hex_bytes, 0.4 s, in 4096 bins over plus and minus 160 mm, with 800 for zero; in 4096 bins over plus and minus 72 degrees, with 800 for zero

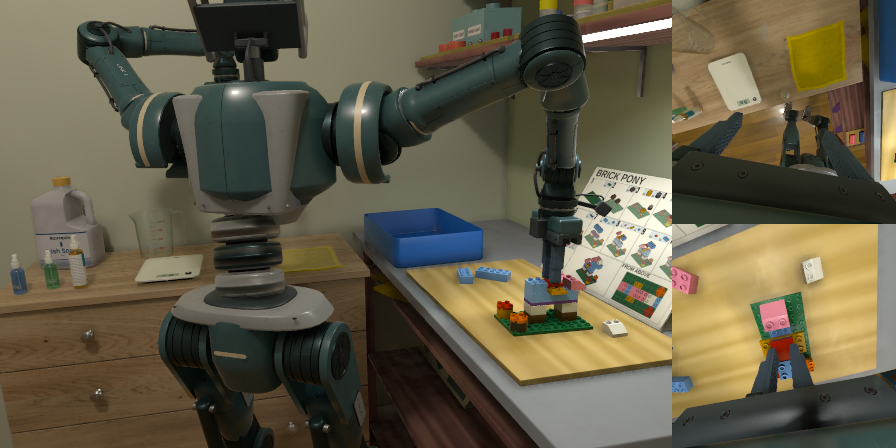R 409 351 1006, -3 100 -1, 11 -1 -99, 17. L -282 63 1444, 0 100 0, 95 0 -32, 110. Base. Camera 465, -1 23 97, 100 4 0

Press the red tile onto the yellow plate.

7FB7FC89B800800800D78800800800800800800000800800800
